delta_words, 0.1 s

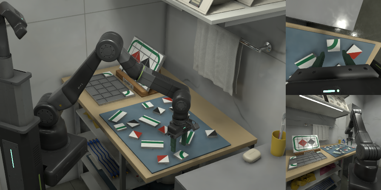R 172 1159 1579, 0 100 0, -70 0 -72, 58. Base. Camera 1215, 1 50 87, 100 -2 0

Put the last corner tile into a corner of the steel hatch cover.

R right 11 down 8 near 14 cw 1
